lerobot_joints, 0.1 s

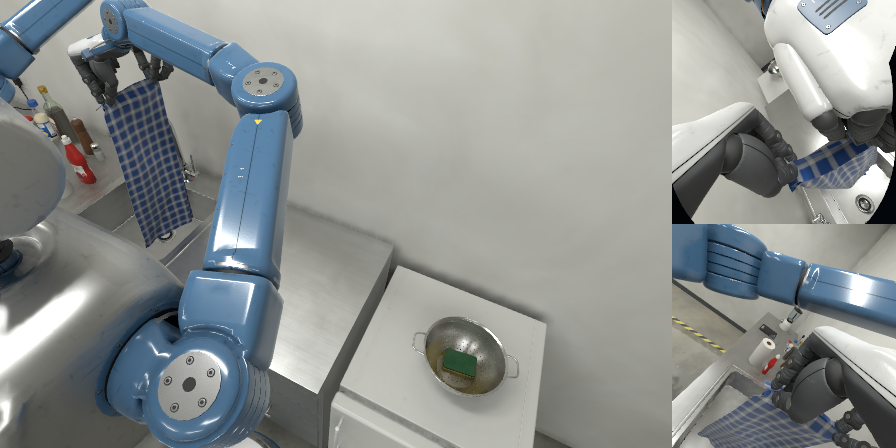R joints 106 -18 -87 63 113 -46 -12, 564 530 641, 0 21 -98, -1 98 21, 0, tips 19 45 176, 32 64 176, 4 66 176, -14 61 79, -31 60 72. L joints 98 58 -73 71 112 -106 -67, 725 507 636, -2 19 -98, 0 98 19, 0, tips 25 -48 176, 33 -69 178, 8 -66 176, -14 -61 80, -31 -60 72. Torso joints 641. Camera -10 -437 1149, 63 29 -72, 45 -89 3
{"right_j1.pos": 106.2, "right_j2.pos": -18.4, "right_j3.pos": -86.8, "right_j4.pos": 62.7, "right_j5.pos": 113.1, "right_j6.pos": -46.2, "right_j7.pos": -11.6, "right_grip.pos": 0, "right_thumb_x.pos": 19.1, "right_thumb_y.pos": 45.5, "right_thumb_z.pos": 175.6, "right_index_x.pos": 31.7, "right_index_y.pos": 63.9, "right_index_z.pos": 175.8, "right_middle_x.pos": 3.6, "right_middle_y.pos": 65.7, "right_middle_z.pos": 176.0, "right_ring_x.pos": -14.2, "right_ring_y.pos": 60.6, "right_ring_z.pos": 79.4, "right_little_x.pos": -31.1, "right_little_y.pos": 59.6, "right_little_z.pos": 72.1, "left_j1.pos": 97.8, "left_j2.pos": 57.5, "left_j3.pos": -73.0, "left_j4.pos": 71.1, "left_j5.pos": 112.2, "left_j6.pos": -105.9, "left_j7.pos": -67.2, "left_grip.pos": 0, "left_thumb_x.pos": 24.6, "left_thumb_y.pos": -48.1, "left_thumb_z.pos": 175.6, "left_index_x.pos": 32.9, "left_index_y.pos": -68.8, "left_index_z.pos": 177.7, "left_middle_x.pos": 8.5, "left_middle_y.pos": -66.0, "left_middle_z.pos": 176.4, "left_ring_x.pos": -14.0, "left_ring_y.pos": -61.2, "left_ring_z.pos": 79.7, "left_little_x.pos": -31.2, "left_little_y.pos": -59.6, "left_little_z.pos": 72.0, "t1.pos": 641.4}

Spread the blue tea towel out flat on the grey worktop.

{"right_j1.pos": 104.3, "right_j2.pos": -17.3, "right_j3.pos": -88.5, "right_j4.pos": 65.8, "right_j5.pos": 110.7, "right_j6.pos": -43.4, "right_j7.pos": -9.8, "right_grip.pos": 0, "right_thumb_x.pos": 24.9, "right_thumb_y.pos": 76.8, "right_thumb_z.pos": 164.5, "right_index_x.pos": 28.9, "right_index_y.pos": 54.1, "right_index_z.pos": 171.4, "right_middle_x.pos": 6.8, "right_middle_y.pos": 55.2, "right_middle_z.pos": 169.4, "right_ring_x.pos": -14.8, "right_ring_y.pos": 60.6, "right_ring_z.pos": 79.5, "right_little_x.pos": -30.3, "right_little_y.pos": 59.2, "right_little_z.pos": 72.5, "left_j1.pos": 95.2, "left_j2.pos": 58.5, "left_j3.pos": -72.8, "left_j4.pos": 73.5, "left_j5.pos": 111.5, "left_j6.pos": -103.4, "left_j7.pos": -67.5, "left_grip.pos": 0, "left_thumb_x.pos": 25.2, "left_thumb_y.pos": -79.1, "left_thumb_z.pos": 163.6, "left_index_x.pos": 28.9, "left_index_y.pos": -54.1, "left_index_z.pos": 170.7, "left_middle_x.pos": 7.1, "left_middle_y.pos": -54.7, "left_middle_z.pos": 168.9, "left_ring_x.pos": -14.2, "left_ring_y.pos": -61.6, "left_ring_z.pos": 79.5, "left_little_x.pos": -30.6, "left_little_y.pos": -59.4, "left_little_z.pos": 72.3, "t1.pos": 641.5}
